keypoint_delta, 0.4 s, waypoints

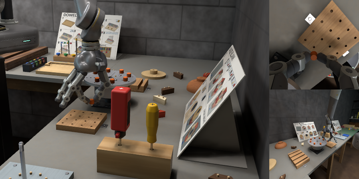R -143 397 1050, 0 100 0, -89 0 -46, 12, tips 0 -20 176, 30 111 167, 0 16 178, -30 111 168. Camera 478, 1 33 95, 100 -3 0

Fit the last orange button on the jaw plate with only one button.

R497428540485501492507500503t500511496i500487508m500485494r500487508
